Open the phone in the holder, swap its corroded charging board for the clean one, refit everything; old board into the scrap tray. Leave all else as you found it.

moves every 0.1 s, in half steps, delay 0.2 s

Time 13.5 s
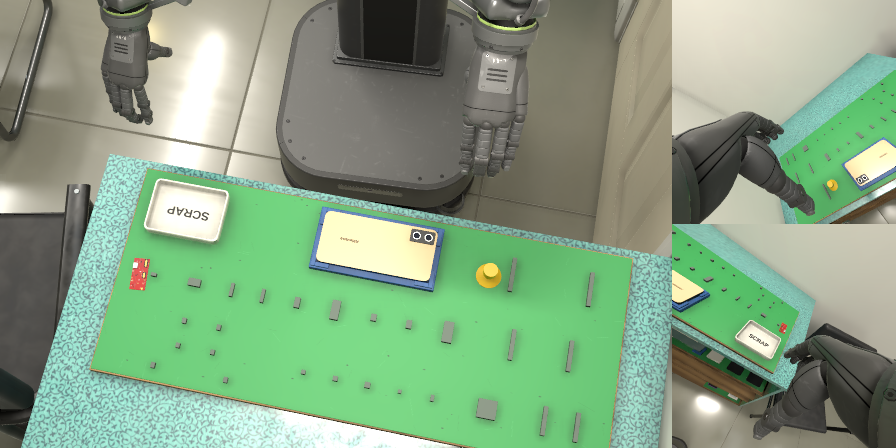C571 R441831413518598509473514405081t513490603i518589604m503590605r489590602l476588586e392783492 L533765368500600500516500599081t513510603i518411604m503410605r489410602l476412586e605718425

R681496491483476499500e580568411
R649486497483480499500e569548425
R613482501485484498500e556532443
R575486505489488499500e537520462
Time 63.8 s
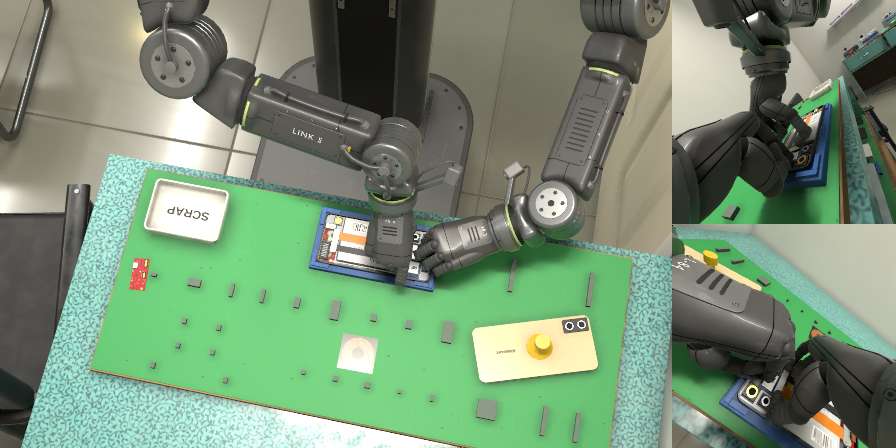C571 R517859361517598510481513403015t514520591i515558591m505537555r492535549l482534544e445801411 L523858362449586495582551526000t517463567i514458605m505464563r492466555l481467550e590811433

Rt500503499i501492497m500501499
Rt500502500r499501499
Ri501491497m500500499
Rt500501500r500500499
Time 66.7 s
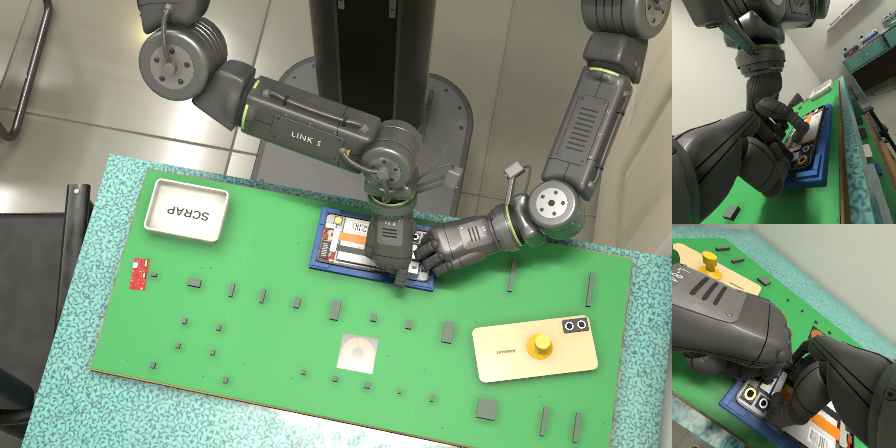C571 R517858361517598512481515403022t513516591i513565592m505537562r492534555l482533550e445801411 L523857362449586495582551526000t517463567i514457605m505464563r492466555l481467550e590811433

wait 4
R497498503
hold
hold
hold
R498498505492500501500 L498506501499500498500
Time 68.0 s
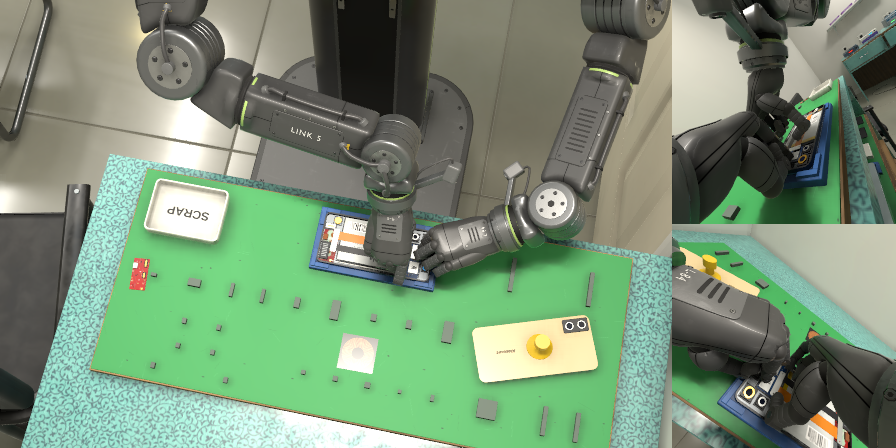C571 R517857361516599506480509402022t513515591i513563592m505537562r492534555l482533550e444801411 L523858362449586495582551526000t517463567i514457605m505464563r492466555l481467550e590811433

R499500503490500502500
R498500501 Li500498500
Li500498500
Li500498500
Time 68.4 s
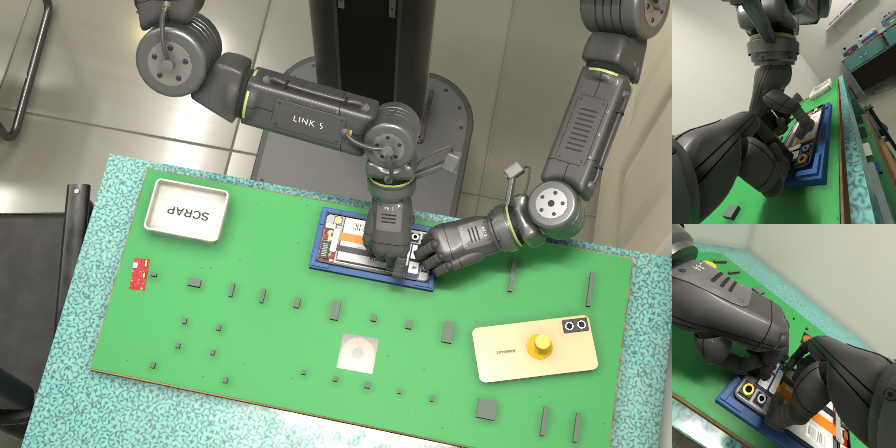C571 R516857362514599496480499402022t513515591i513563592m505537562r492534555l482533550e444802413 L523858362449586495582551525000t517463567i514457605m505464563r492466555l481467550e590811433

Li499498500
hold
Li499499500
R497500499
hold
hold
R497500499
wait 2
R504508499
R506518498
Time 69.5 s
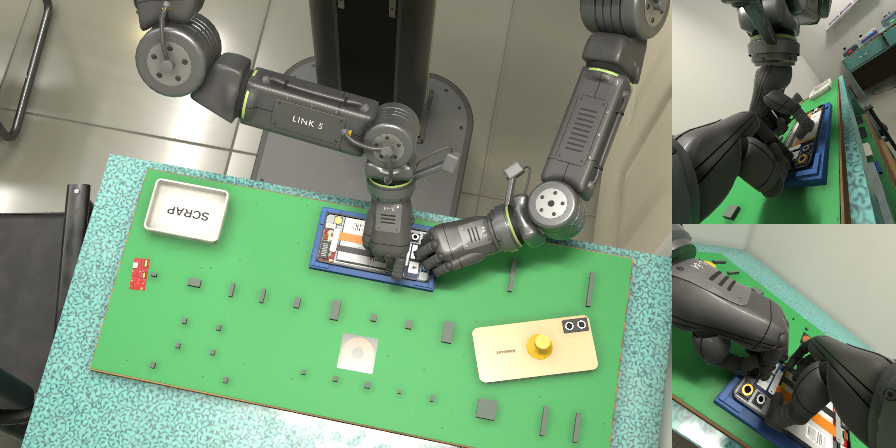C571 R516857361514599496480499402022t513515591i513563592m505537562r492534555l482533550e444803413 L523858362449586495582551525000t517463567i514457605m505464563r492466555l481467550e590811433

R506518498501500502500
hold
R500502500
hold
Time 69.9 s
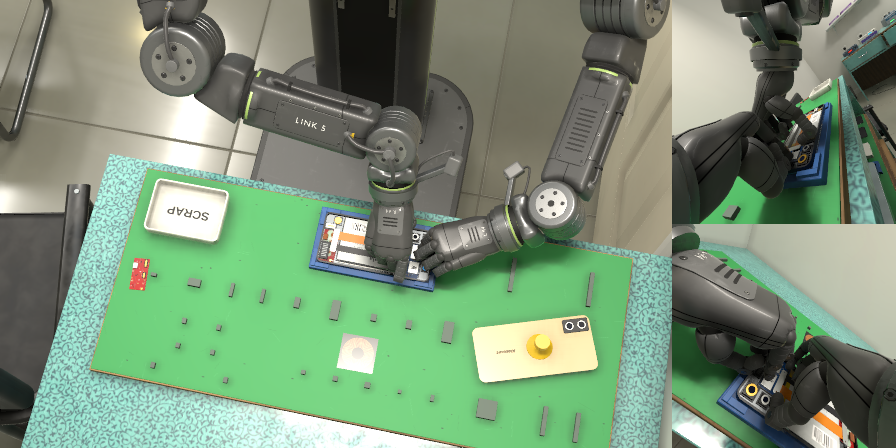C571 R517859361514599496480499402022t513515591i513563592m505537562r492534555l482533550e445803413 L523858362449586495582551525000t517463567i514457605m505464563r492466555l481467550e590811433

Rt501501500
hold
Rt501505500i501495500
hold
Ri501495500
Rt500500499i500499500
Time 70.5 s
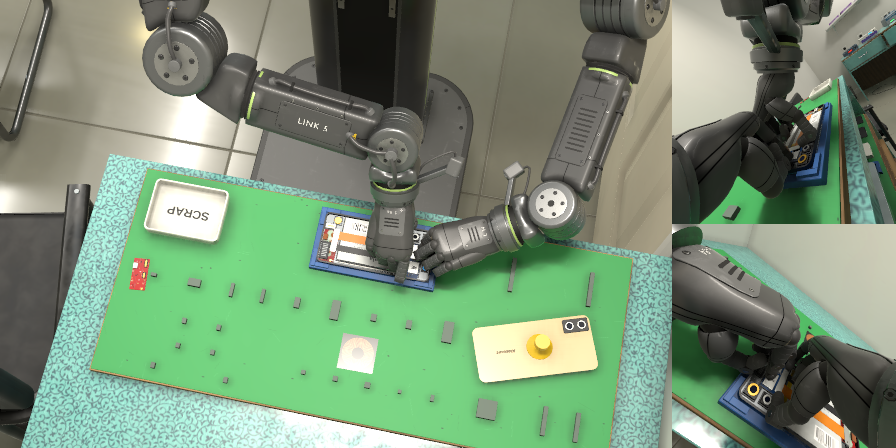C571 R517860361513599496480499402019t513517590i514561592m505537562r492534555l482533550e446803413 L523858362449586495582551525000t517463567i514457605m505464563r492466555l481467550e590811433

Rt500503499i500496498m500500499r500500499l500500499
Rm500500497r500500497l500500498
Rt501505499
Ri501496499m500500497l500500498
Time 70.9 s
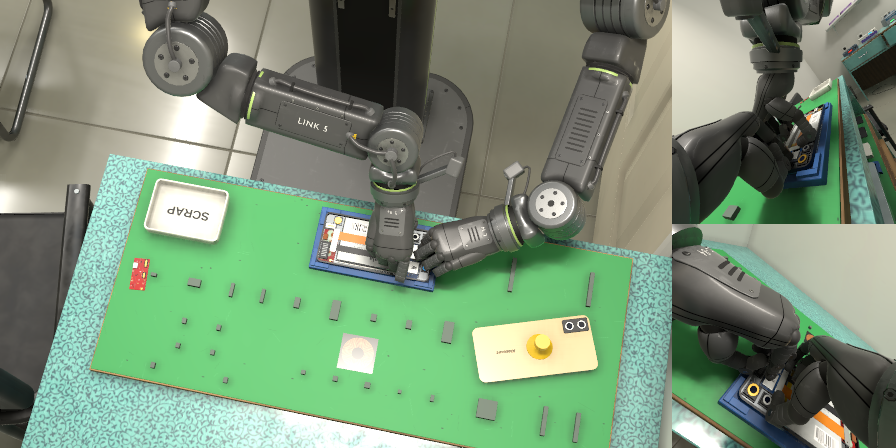C571 R517860361513599496480499402017t513518590i514559591m505537561r492534554l482533549e446803413 L523858362449586495582551525000t517463567i514457605m505464563r492466555l481467550e590811433

Rm500500498r500501498 Li500499499
Rm500500498l500501498
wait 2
R499502498504500499500
R499500498506500498500
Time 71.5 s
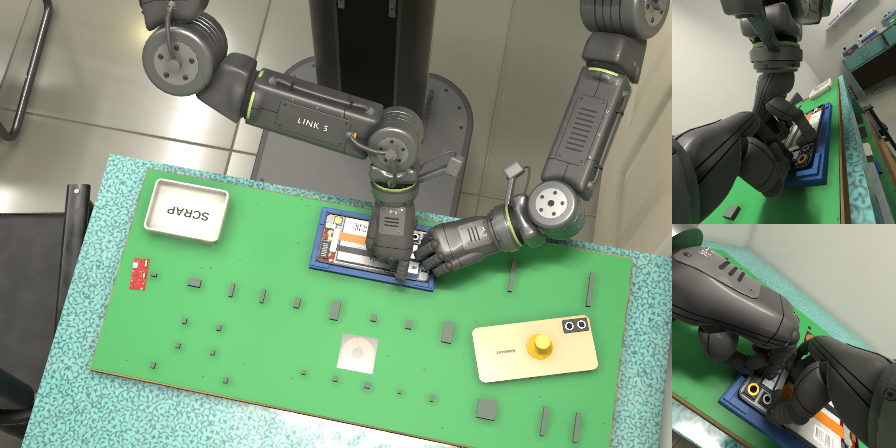C571 R517859361513599496480499402017t514519590i514559591m505537557r492535551l482534546e446803413 L523858362449586495582550525000t517463567i514457605m505464563r492466555l481467550e590811433

R499500498507502497500 Li500500499
R499500498507502497500 Li500500499
R499500498509500496500 Li500499499
R499500498510500498500t500505498i500494499m500500499r500500499l500500499
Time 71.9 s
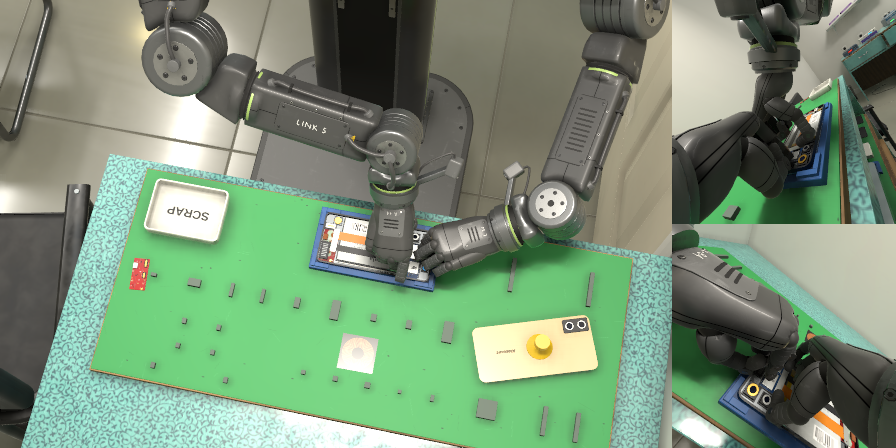C571 R517859361514599500480503402017t514519591i515559591m505537557r492535551l482534546e446803413 L523858362449586495582550525000t517463567i514457605m505464563r492466555l481467550e590811433

R499498498510500498500
R499498498510500498500t501507497i501493498m500500498r500500498l500500498
R499498498509500496500
R500498500509500496500t501509496i501493498m500500498r500501498l500501498
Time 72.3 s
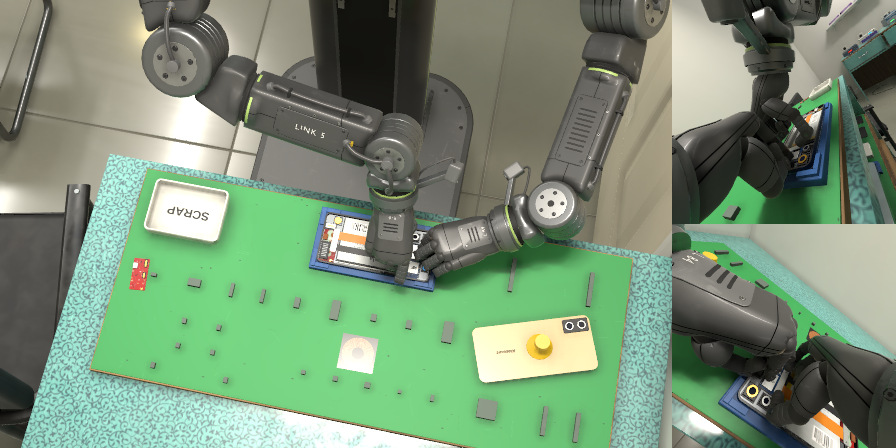C571 R517859361515599505480508402017t513518592i514558590m505537557r492535550l482534545e446802413 L523858362449586495582551525000t517463567i514457605m505464563r492466555l481467550e590811433

R500498500507500497500e499492492
R500498500508500499500
Rm500501498r500501499
R497500499504500499500
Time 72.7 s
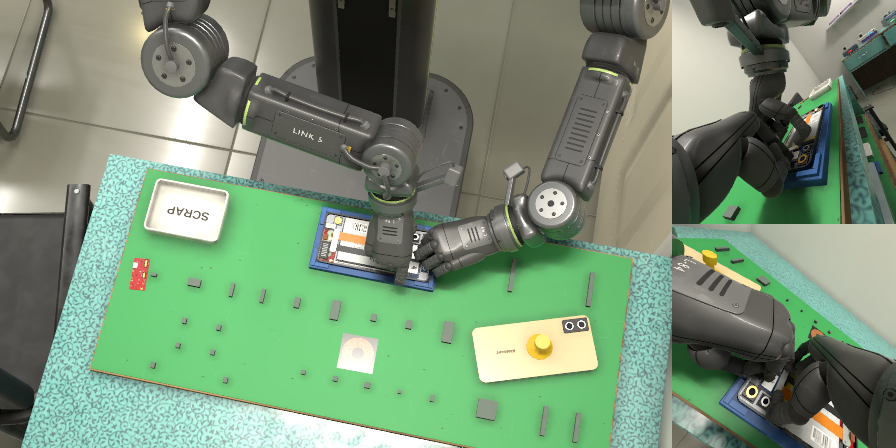C571 R517859361517598510480513403017t514518591i514558591m505537554r492536548l482535543e446801411 L523858362449586495582550525000t517463567i514457605m505464563r492466555l481467550e590811433

hold
hold
R498500501
hold
